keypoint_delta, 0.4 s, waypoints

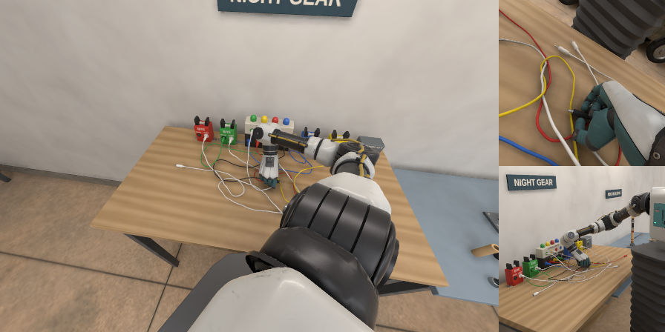R 118 627 441, 17 98 0, -19 3 -98, 6, tips 17 32 106, 18 62 108, 6 43 74, -10 40 66, -22 39 59. Base. Head -51 49. Camera 627, 1 76 65, 100 -1 0

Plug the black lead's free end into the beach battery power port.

R500500500499500495501500506t500503500i500492500m500500500r500500500l501500499 B500500500
